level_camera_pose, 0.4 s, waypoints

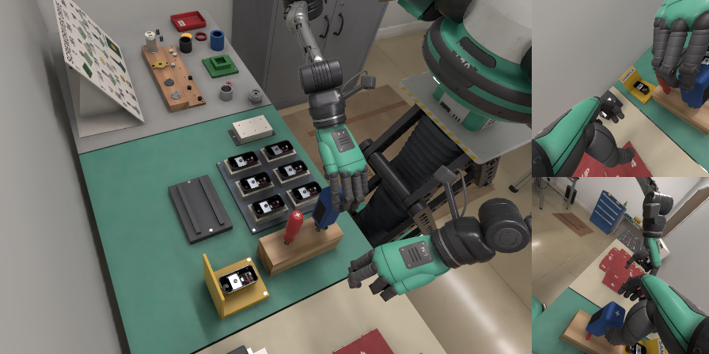R 212 563 402, 7 99 -12, 45 -13 -88, 66, tips 15 7 124, 21 87 125, 4 88 125, -12 88 122, -28 89 109. L 258 582 233, 0 100 3, 98 0 20, 54, tips 15 -12 124, 23 -81 125, 6 -81 126, -10 -40 66, -21 -40 59. Base. Camera 1584, 9 80 59, 99 -11 0
R553641351507599488545487412066t500500500i500500500m500500500r500500500l500500500 L565645308500600503598500520054t500500500i500500500m500500500r500500500l500500500 B500500500

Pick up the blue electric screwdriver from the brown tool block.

R553656350506599488544487411066 Lt500501500
